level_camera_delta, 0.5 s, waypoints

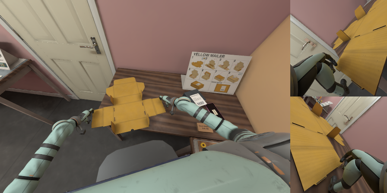R 146 648 403, -15 97 19, -60 -24 76, 29, tips 13 11 91, 13 68 91, 5 36 63. L -372 651 284, 6 97 24, -20 25 -95, 29, tips 13 -10 91, 13 -68 91, 5 -37 63. Base. Head -14 52. Camera 1453, 1 81 58, 100 -1 0

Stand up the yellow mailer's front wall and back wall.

R484496496500500501502t500498500i500500500m499500500 L518494505500500500499t500500500i500500500m500499499 B500500500
